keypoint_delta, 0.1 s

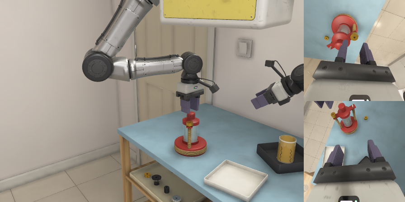R 380 360 1004, -70 58 42, 51 0 86, 66. L 133 394 1031, 0 100 -1, -78 0 -63, 35. Base. Camera 598, -1 33 94, 100 3 0

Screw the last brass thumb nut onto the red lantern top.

R500500500 L504498512512501490486501513 B500500500
